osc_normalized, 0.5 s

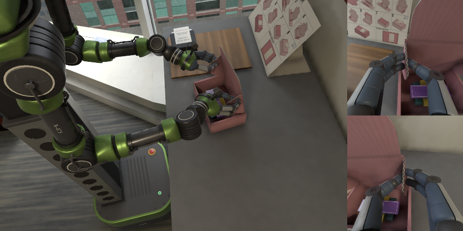R 550 -108 969, 90 15 -40, 16 -99 0, 0, tips 0 -9 143, 12 6 145, -12 6 144. L 536 94 970, 92 -1 -40, -1 -100 0, 0, tips 0 9 143, 12 -7 146, -12 -6 144. Base. Camera 305 -640 1789, 2 55 -84, 97 -21 -11

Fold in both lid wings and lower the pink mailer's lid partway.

[-0.195, -0.021, -0.167, 0.007, -0.006, 0.030, 1.00, 0.000, 0.000, 0.000, 0.000, -0.011, -0.006, 0.000, 0.005, 0.006, -0.195, -0.006, -0.162, -0.005, -0.003, -0.032, 1.00, 0.000, 0.000, 0.000, 0.000, 0.005, -0.002, 0.000, -0.008, 0.002, 0.000, 0.000, 0.000]
